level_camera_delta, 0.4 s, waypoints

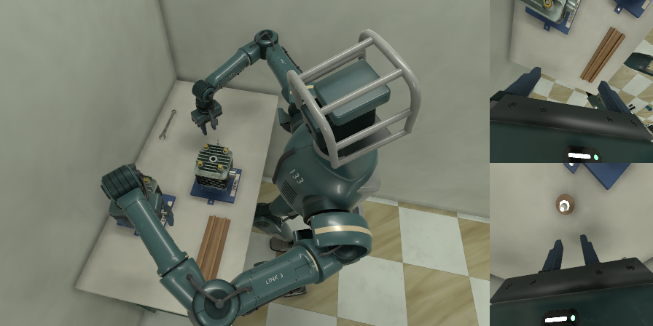R -135 927 761, 0 100 1, -78 1 -62, 34. L -248 739 292, 0 100 0, 100 0 2, 110. Base. Camera 1016, 1 84 54, 100 -1 0

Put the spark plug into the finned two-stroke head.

R494478465499425499500 L500500500 B500500500
